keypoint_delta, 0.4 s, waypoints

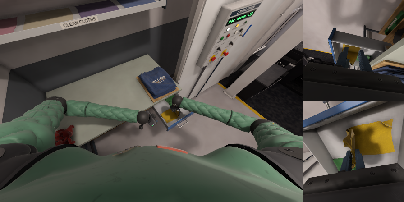R 232 876 438, 14 98 12, -86 18 -48, 11. L 28 809 313, 42 87 26, -53 0 85, 30. Base. Head 0 58. Camera 1665, 0 85 52, 100 0 0

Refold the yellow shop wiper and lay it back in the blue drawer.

R453517471512494510521496513 B500500500 E500499
